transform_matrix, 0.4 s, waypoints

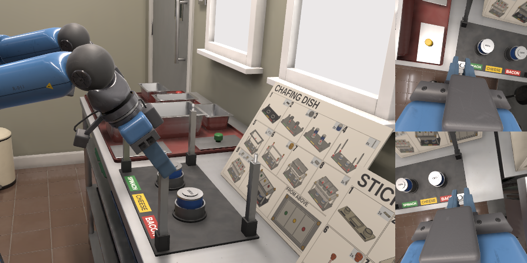R 549 -483 182, 56 0 -83, -1 -100 0, 15. L 551 -102 182, 56 0 -83, -1 -100 0, 15. Base. Camera 351 -1157 490, 34 88 -32, 94 -34 4
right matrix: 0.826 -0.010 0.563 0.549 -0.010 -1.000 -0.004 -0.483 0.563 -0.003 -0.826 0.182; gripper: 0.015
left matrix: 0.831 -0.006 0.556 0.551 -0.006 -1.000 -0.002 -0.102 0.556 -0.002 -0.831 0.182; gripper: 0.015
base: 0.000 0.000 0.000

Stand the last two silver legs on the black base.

right matrix: 0.826 -0.011 0.563 0.549 -0.009 -1.000 -0.007 -0.483 0.563 0.001 -0.827 0.161; gripper: 0.007
left matrix: 0.831 -0.007 0.557 0.551 -0.007 -1.000 -0.002 -0.102 0.557 -0.003 -0.831 0.161; gripper: 0.007
